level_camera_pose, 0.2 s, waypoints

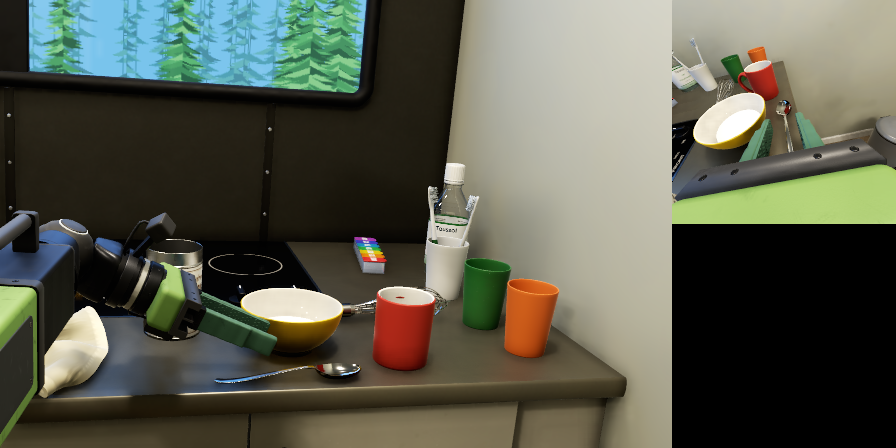R -65 355 889, 88 41 23, 25 0 -97, 41. Camera 416, 2 23 97, 100 -8 0
R484589472588541523525500403041

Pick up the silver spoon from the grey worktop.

R485590473587543523525500403041
